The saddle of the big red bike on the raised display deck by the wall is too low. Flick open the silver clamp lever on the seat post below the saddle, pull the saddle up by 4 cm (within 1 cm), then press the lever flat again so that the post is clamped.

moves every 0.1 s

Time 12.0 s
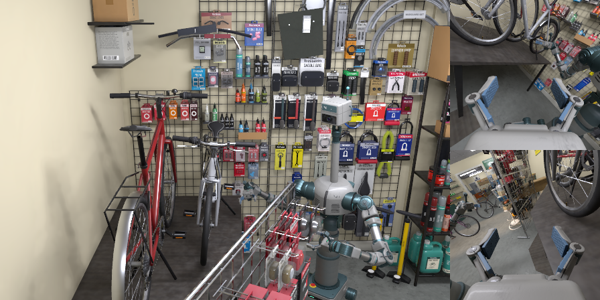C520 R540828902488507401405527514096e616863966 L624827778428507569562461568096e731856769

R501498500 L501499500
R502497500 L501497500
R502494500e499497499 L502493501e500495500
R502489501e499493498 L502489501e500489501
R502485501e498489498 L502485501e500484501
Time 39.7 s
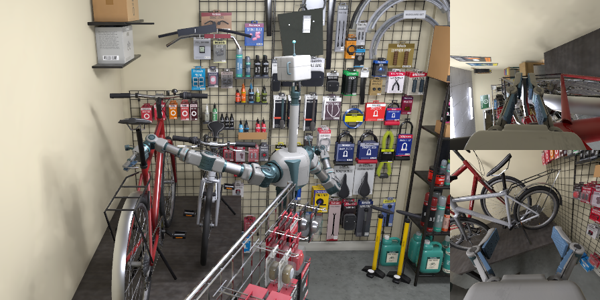C520 R625757968402507517519527595096e683796892 L371700745450537422508592539010e474704772

L504499518502516490500
L506499522501517490500
L508499523500517490500
L510499520499516489500
L511500516498516490500
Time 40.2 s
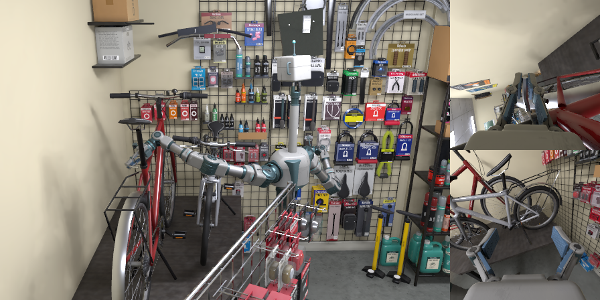C520 R625757968402507517519527595096e683796892 L374700753435547440533588534011e478704758

L512500513496516491500
L513500511495516491500
L513500509494516492500
L515500509493516493500
L516500507492515494500
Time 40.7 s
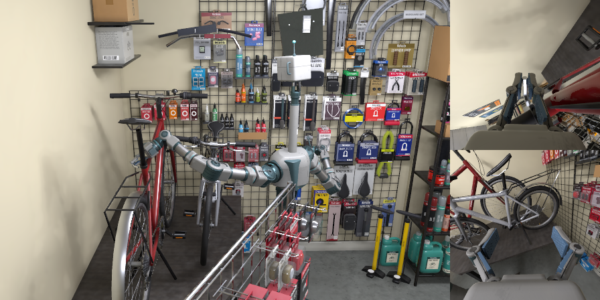C520 R625757968402507517519527595096e683796892 L379700759425550457549586514011e482707746

L517500506492515495500
L517500504491515497500
L517500502491515498500
L515500501492510499500
L510499499492504499500
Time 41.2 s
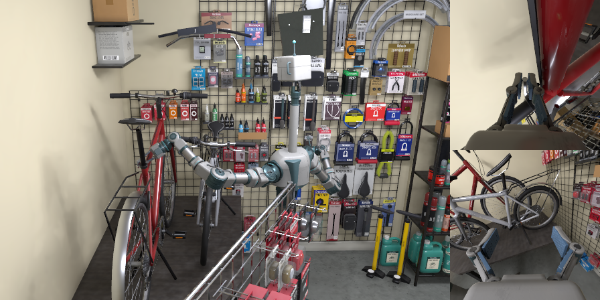C520 R625757969402507517519527595096e683796892 L386700762417548471552585492011e487714735

L505499498493501500500
L505499499495501500500
hold
hold
L504499499499500500510
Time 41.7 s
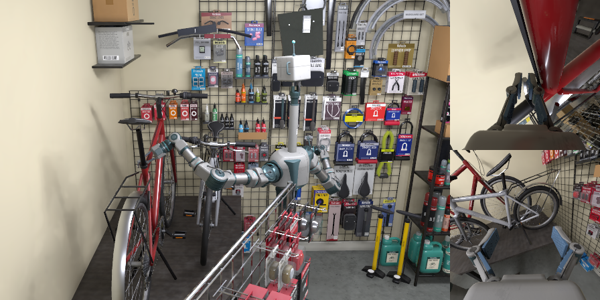C520 R624757969402507517519527595096e683796892 L387700762417546470552584486011e487715735

L503498500500500501509
L506495502
L511493505
L519487508
L526481510
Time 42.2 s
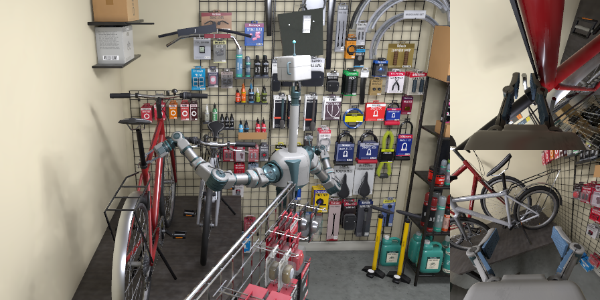C520 R625757968402507517519527595096e683796892 L390699763416546470551585487020e487715734

L533473512498500505500
L538467514496500510540
L540464514495500514540
L540464514495500515540e506498494
L535468513495500513540
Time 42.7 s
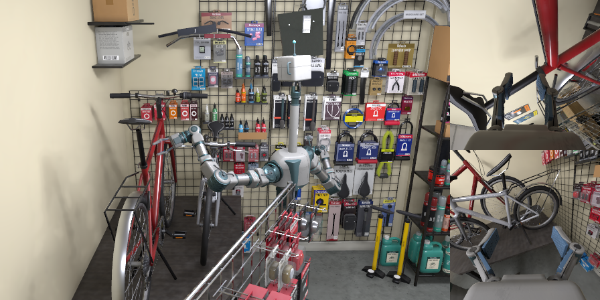C520 R625757968402507517519527595096e683796892 L411682770409527468534592480056e490715731

L529474511496499511533
L520482507497499507500
L511489504498500504500
L505494501
hold
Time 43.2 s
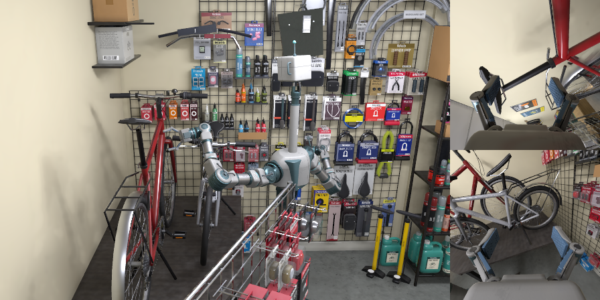C520 R625757969402507517519527595096e683796892 L420674774407514467523594476089e490713731

hold
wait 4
L500499500
hold
L501499499
hold
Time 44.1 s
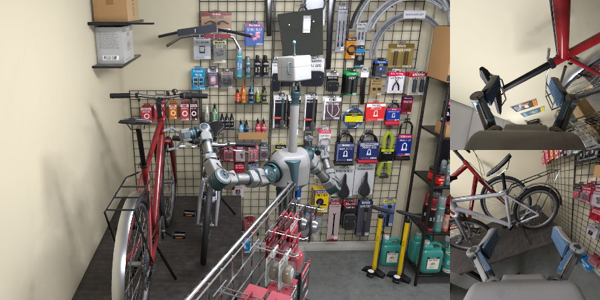C520 R625757969402507517519527595096e683796892 L419674774407514466523594476089e490713731

hold
hold
hold
hold
hold
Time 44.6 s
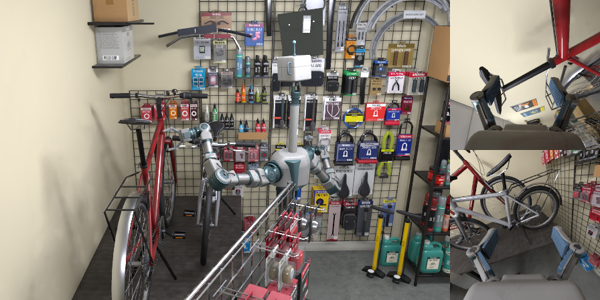C520 R625757969402507517519527595096e683796892 L420674774407514466523594476089e490713731

done
